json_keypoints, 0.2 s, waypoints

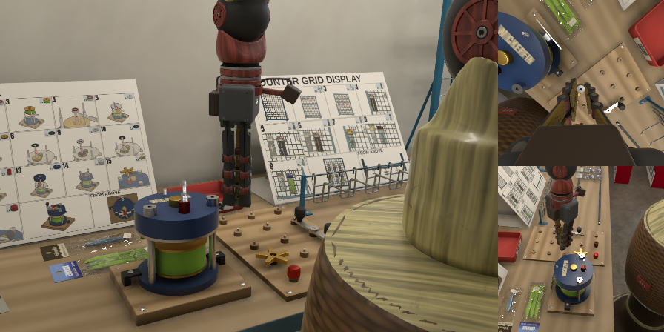R 388 -245 117, 0 -1 -100, 24 -97 1, 15. Camera 84 472 385, 36 -89 -28, -93 -38 2
{"arm": {"points": [387.2, -243.7, 236.8, 383.6, -227.6, 116.7, 391.9, -261.5, 117.0]}}

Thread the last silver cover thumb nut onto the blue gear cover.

{"arm": {"points": [400.5, -228.5, 267.2, 391.7, -218.2, 147.1, 410.7, -239.5, 147.2]}}
